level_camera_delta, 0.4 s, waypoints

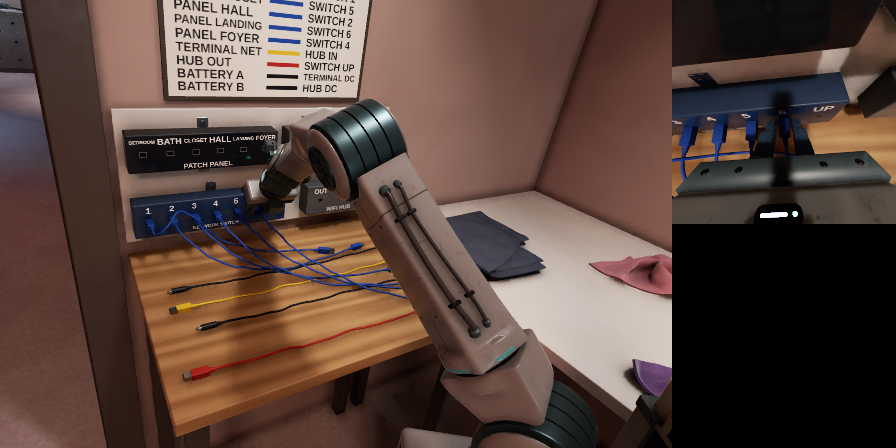R -137 445 929, -35 72 60, 87 1 50, 23. Base. Camera 555, 5 45 89, 99 -11 0

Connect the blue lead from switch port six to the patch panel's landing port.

R505488490500500500505 B500500500
